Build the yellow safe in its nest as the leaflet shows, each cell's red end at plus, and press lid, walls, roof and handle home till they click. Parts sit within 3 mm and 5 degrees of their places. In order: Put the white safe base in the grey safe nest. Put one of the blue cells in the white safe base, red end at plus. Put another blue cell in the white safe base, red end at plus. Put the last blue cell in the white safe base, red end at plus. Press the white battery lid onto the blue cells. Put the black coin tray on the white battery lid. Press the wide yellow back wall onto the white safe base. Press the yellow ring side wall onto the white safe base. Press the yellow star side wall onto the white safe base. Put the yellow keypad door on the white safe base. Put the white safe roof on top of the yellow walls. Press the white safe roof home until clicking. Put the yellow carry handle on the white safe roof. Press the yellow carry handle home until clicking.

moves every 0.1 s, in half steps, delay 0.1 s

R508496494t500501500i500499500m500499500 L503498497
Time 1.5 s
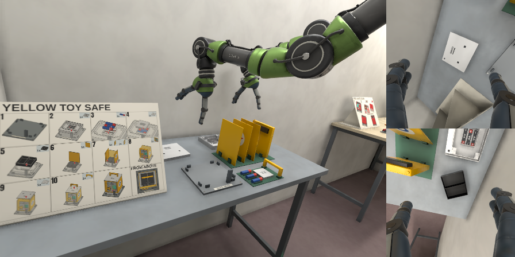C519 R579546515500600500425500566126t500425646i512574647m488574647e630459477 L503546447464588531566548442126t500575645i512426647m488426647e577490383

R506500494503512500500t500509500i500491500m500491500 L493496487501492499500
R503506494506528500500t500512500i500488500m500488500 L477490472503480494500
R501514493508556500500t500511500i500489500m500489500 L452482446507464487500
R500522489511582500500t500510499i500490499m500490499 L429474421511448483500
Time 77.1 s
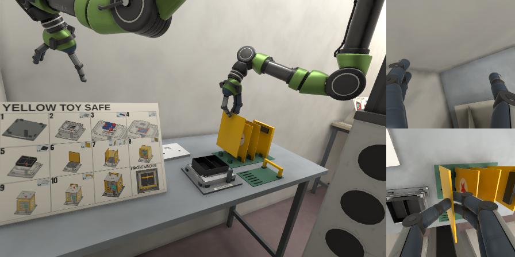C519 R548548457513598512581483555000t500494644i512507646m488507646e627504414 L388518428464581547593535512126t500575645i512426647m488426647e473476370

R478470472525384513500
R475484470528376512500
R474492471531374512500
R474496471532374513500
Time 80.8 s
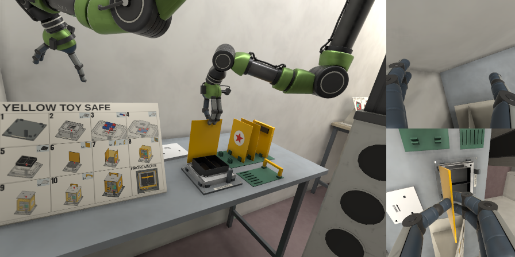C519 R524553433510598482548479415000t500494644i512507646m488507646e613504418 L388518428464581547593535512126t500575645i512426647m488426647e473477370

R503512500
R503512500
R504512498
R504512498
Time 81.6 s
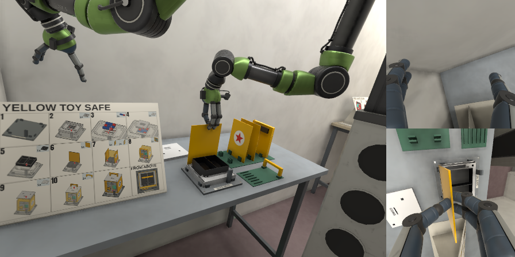C519 R525557432510598482548479415000t500494644i512507646m488507646e614504418 L388518428464581547593535512126t500575645i512426647m488426647e473477370

hold
R503498500
hold
hold
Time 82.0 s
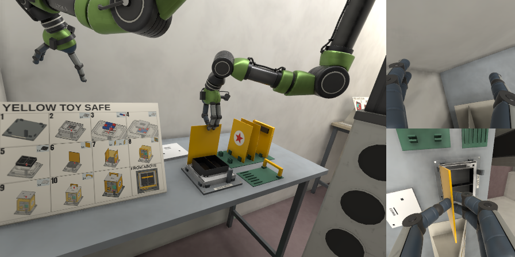C519 R525558432510598482548479415000t500494644i512507646m488507646e614504418 L388518428464581547593535512126t500575645i512426647m488426647e473476370

hold
hold
hold
R504506501
R504512501
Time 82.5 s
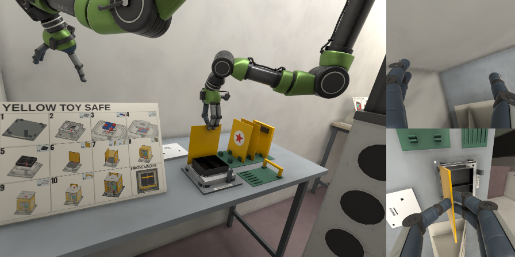C519 R525558432510598482548479415000t500494644i512507646m488507646e614504418 L388518428464581547593535512126t500575645i512426647m488426647e473477370

R504518501
R503522500
R503522500
R506522499t500529480i500475486m500475486
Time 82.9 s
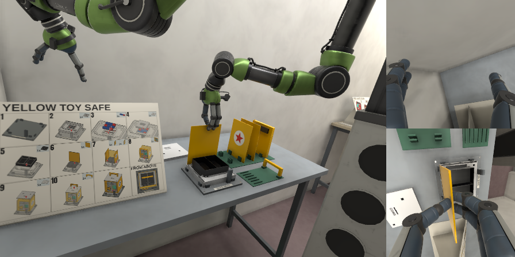C519 R524558433509598482548480415000t500494644i512507646m488507646e614504418 L388518427464580547593535512126t500575645i512426647m488426647e473476370

hold
hold
R504514498t500515492i500486494m500486494
R504508498t500499501i500499500m500499500
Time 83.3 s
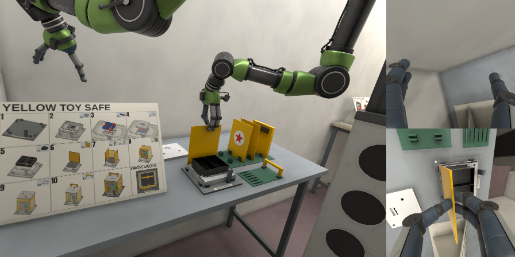C519 R524559433509598482548479415000t500496642i512509646m488509646e613504418 L388518428464581547593535512126t500575645i512426647m488426647e473476370

R504504498t500497501i500501500m500501500
R504502498t500496501i500501500m500501500
R504498498t500496500i500502499m500502499
R504490501t500491501i500507500m500507500
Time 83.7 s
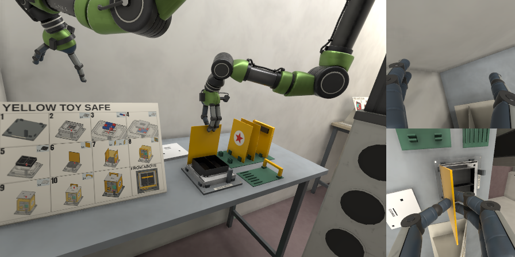C519 R524559433510598482548479415002t500492644i512511646m488511647e614504418 L388518428464581547593535512126t500575645i512426647m488426647e473477370

R504470501t500489501i500509500m500509500
R506450502500506503500i500507500m500507500
R517434507497532505500t500495501
R530434516494564508500i500501500m500501500
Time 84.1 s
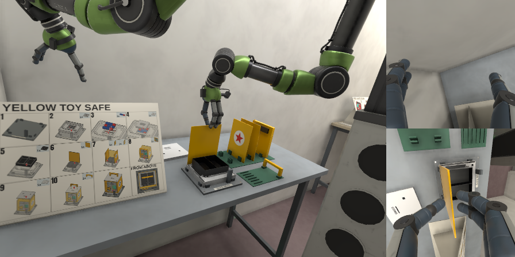C519 R525554433509598481546480414020t500482645i512518646m488518646e614504418 L388518428464581547593535512126t500575645i512426647m488426647e473477370

R545452527490596510500t500499501
R551476531489614512500
R554496534488622514500
R554508534487624515500
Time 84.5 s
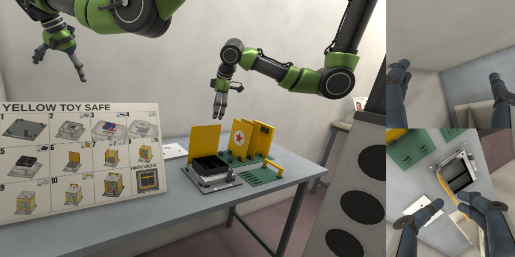C519 R531547437491597476498476403022t500480646i512519646m488519646e618504418 L388518428464581547593535512126t500575645i512426647m488426647e473477370

R553512535486624517500
R552514534484624518500
R551512536484624518500
R550510533483624517500
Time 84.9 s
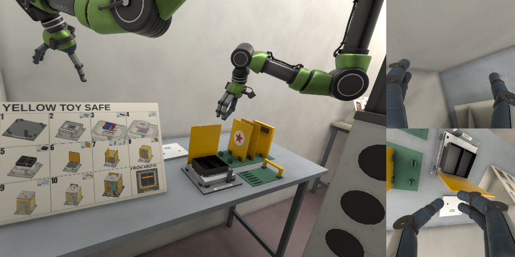C519 R539549443466592484438465430022t500480646i512519646m488519646e628504416 L388518428464581547593535512126t500575645i512426647m488426647e473476370

R550508533480624518500
R548508532479624519500
R547506534478624517500
R547504534477624515500
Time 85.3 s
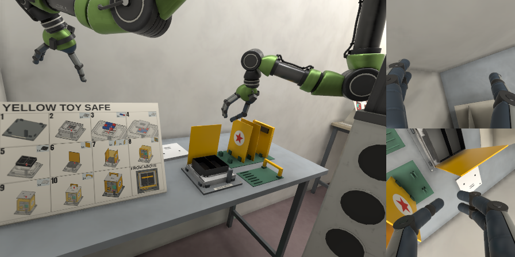C519 R547550450450587507413450500022t500480646i512519646m488519646e638503410 L388518428464581547593535512126t500575645i512426647m488426647e473476370

R546500532475622511500
R547500531473622510500
R545496530471622506500
R545494530470624504500
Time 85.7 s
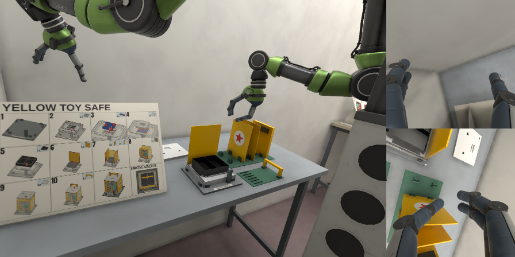C519 R554550455458586528439450562022t500480646i512519646m488519646e640502406 L388518428464581547593535512126t500575645i512426647m488426647e473476370

R544492531468624500500
R546490532468624497500
R544490534468622497500
R544488534469622495500
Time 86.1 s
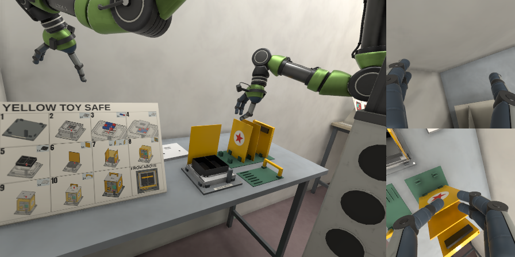C519 R561549460479592534489463592022t500480646i512519646m488519646e639502405 L388518428464581547593535512126t500575645i512426647m488426647e473476370

R546490532470622494500
R546490532471622492500
R543496533473620493500
R540504531477614494500
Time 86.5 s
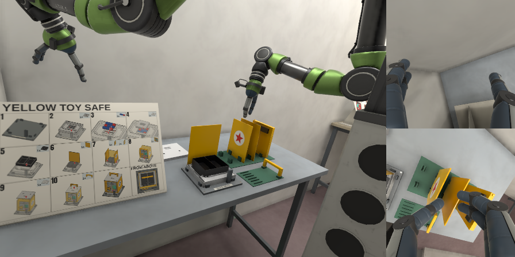C519 R569547467506598521559479578022t500480646i512519646m488519646e633503405 L388518428464581547593535512126t500575645i512426647m488426647e473476370

R533524523482588494500
R522536513489558495500
R513532506495528497500
hold
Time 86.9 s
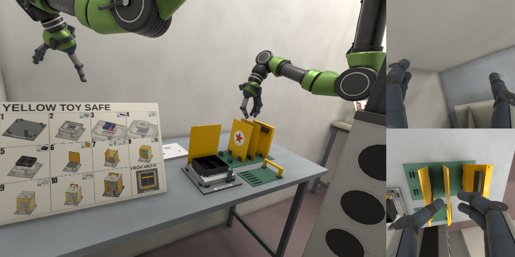C519 R573552470515598508585483549022t500480646i512519646m488519646e631503405 L388518428464581547593535512126t500575645i512426647m488426647e473476370

hold
R503500500502500501500
R503500500
hold
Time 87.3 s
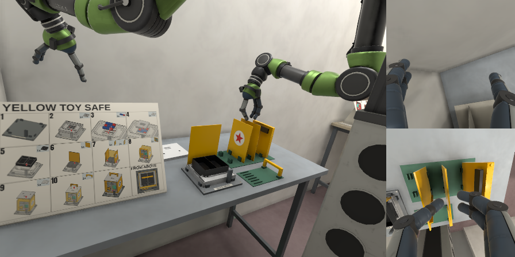C519 R573553470515598508586482548022t500480646i512519646m488519646e632503404 L388518428464581547593535512126t500575645i512426647m488426647e473476370

hold
R503514500t500505500i500496500m500495500
R503528500
R503538500t500505500i500496500
R503538500t500506500i500496500m500495500
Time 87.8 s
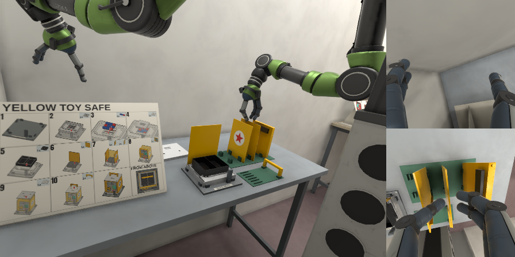C519 R573555470515598509586482548016t500483646i512517646m488516647e632503404 L388518428464581547593535512126t500575645i512426647m488426647e473476370

R503526500t500505500i500496500m500495500
Rt500505500i500496500m500495500
Rt500506500i500496500m500495500
Rt500506500i500496500m500495500
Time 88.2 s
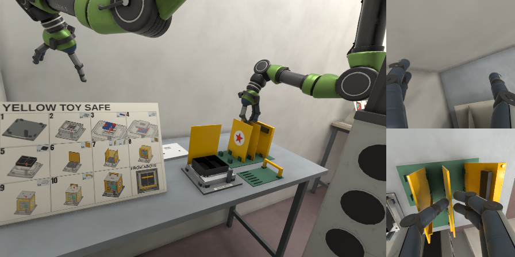C519 R573560470515598509586482548005t500489646i512512646m488511647e632503404 L388518428464581547593535512126t500575645i512426647m488426647e473476370

Ri500496500m500495500
Rt500500499i500495500m500500499
Rt500508496i500495498m500494497
Rt500521488i500487493m500484492
Rt500531480i500479488m500476487
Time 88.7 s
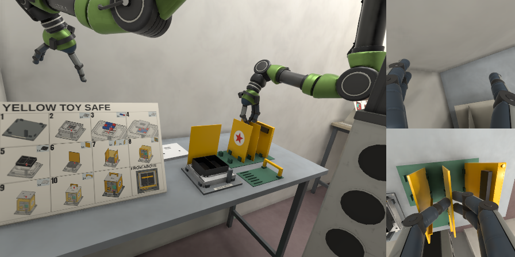C519 R573560470515598509586482548000t500492646i512509647m488509647e632503404 L388518428464581547593535512126t500575645i512426647m488426647e473476370

Rt500532477i500476486m500474485
Rt500530479
hold
R503488500t500529480m500473485
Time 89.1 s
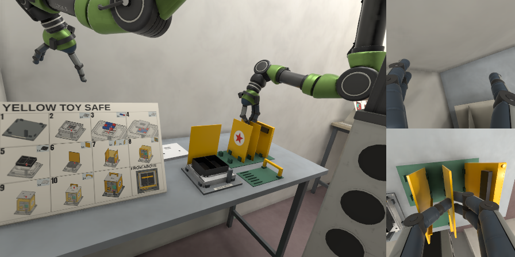C519 R573560470515598509586482548000t500495644i512509646m488508646e632503404 L388518428464581547593535512126t500575645i512426647m488426647e473476370

R503468500
R502444497500502500500
R505426493498502499500
R510418473492510494500
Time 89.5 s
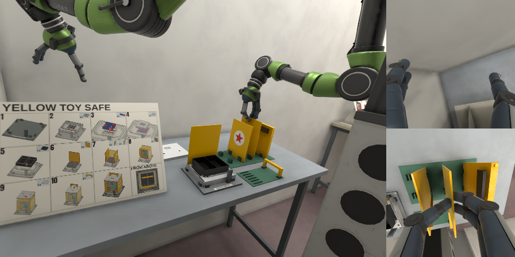C519 R573553469515598508586482547000t500495644i512509646m488508646e632503404 L388518428464581547593535512126t500575645i512426647m488426647e473476370

R518416440482520487500
R526426405473530479500
R531442377468536470500
R521460367466534468500
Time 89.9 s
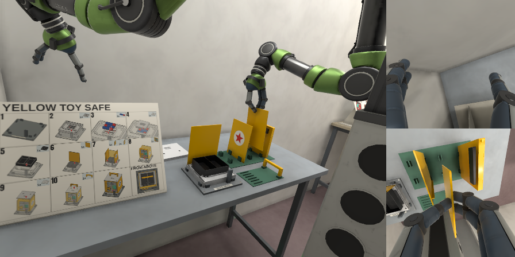C519 R576541459523597497590480539000t500495644i512509646m488508646e633503404 L388518428464581547593535512126t500575645i512426647m488426647e473476370

R504476370470524474500
R468490386481508489500
R428504407496486509500
R393514426509474526500
